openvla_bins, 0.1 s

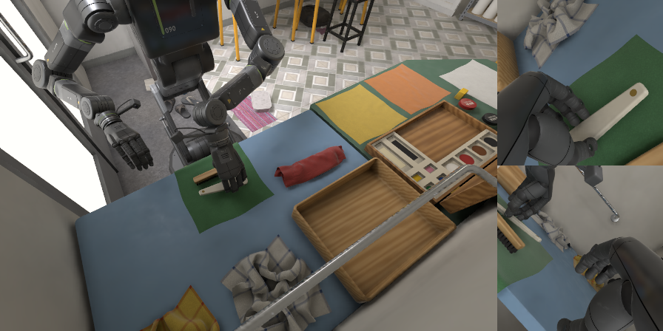R -318 -10 725, 34 88 34, 64 5 -77, 60, tips 15 9 124, 21 84 126, 4 85 125, -13 85 122, -27 83 111. L -68 55 732, 3 57 82, -42 -74 53, 23, tips 16 -27 124, 21 -66 126, 4 -65 125, -12 -61 121, -28 -62 109. Base. Camera 663, -2 -57 -82

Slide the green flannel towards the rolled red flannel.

128 128 128 128 128 128 160 128 128 128 128 128 128 128 128 128 128 128 128 128 128 128 128 129 130 128 127 127 7 128 128 128 128 128 128 128 129 128 128 128 128 128 129 128 128 128 128
